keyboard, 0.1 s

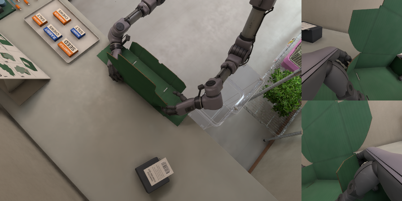R 7 1082 474, 57 43 -70, -60 -35 -71, 82, tips 22 -17 122, 24 81 125, 5 80 125, -14 87 122, -25 30 75. L 230 1055 341, -59 62 53, 67 0 74, 84, tips 15 2 124, 25 -97 125, 5 -96 125, -15 -96 122, -37 -91 108. Base. Camera 1961, 13 95 30, 99 -13 0

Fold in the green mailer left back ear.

L> a11 f1 w12 i1 j1 x1
